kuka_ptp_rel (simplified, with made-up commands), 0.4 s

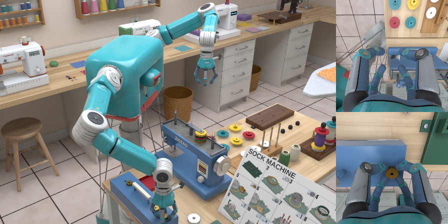R joints 40 86 -70 94 -92 57 -85, 377 -532 82, 1 0 -100, 22 -98 0, 24, tips 0 -19 123, 19 0 123, 0 18 123, -19 0 123. L joints 111 50 -87 114 -67 79 94, 367 107 362, 1 0 -100, 98 19 1, 41, tips 0 27 123, 28 0 124, 0 -27 123, -28 0 123. Torso joints 501. Base. Camera 702 -1425 1058, -29 83 -49, 95 33 0

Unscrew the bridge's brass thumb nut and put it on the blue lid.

R: GRIP(45.7)
R: SET_thumb({thumb_x 0.0, thumb_y -8.0, thumb_z 0.1})
R: SET_index({index_x 8.4, index_y 0.0, index_z 0.1})
R: SET_middle({middle_x 0.0, middle_y 12.7, middle_z -0.3})
R: SET_ring({ring_x -12.0, ring_y 0.0, ring_z -0.4})
